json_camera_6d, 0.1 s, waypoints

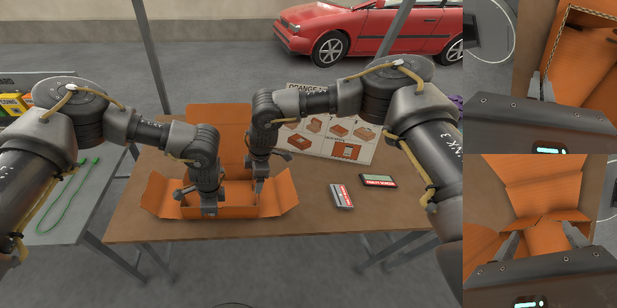R 85 88 660, 0 69 72, 8 72 -69, 86. L -64 188 617, 0 72 70, -6 -70 72, 3. Base. Camera 619, 0 -72 -70
{"right": {"position": [0.085, 0.088, 0.660], "rotation": [0.997, -0.056, 0.057, 0.080, 0.723, -0.687], "gripper": 0.086}, "left": {"position": [-0.064, 0.188, 0.617], "rotation": [-0.998, 0.048, -0.043, -0.064, -0.696, 0.715], "gripper": 0.003}, "base": [0.000, 0.000, 0.000]}

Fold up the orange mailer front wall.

{"right": {"position": [0.085, 0.102, 0.665], "rotation": [0.996, -0.056, 0.071, 0.089, 0.697, -0.711], "gripper": 0.086}, "left": {"position": [-0.063, 0.188, 0.622], "rotation": [-0.996, 0.062, -0.060, -0.086, -0.697, 0.712], "gripper": 0.000}, "base": [0.000, 0.000, 0.001]}
